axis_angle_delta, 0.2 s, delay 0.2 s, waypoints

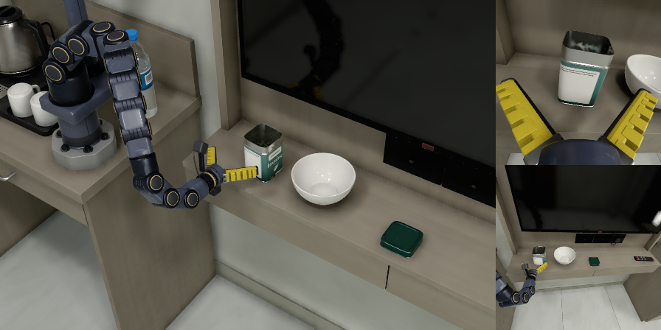R 424 97 95, 6 100 -6, 100 -6 6, 88. Camera 1220 -882 1226, -45 58 -67, 81 58 -4

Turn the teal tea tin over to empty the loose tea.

position: 0.2 1.4 -0.8; rotation: 0.60 0.51 -0.62 5.7; gripper: 8.8
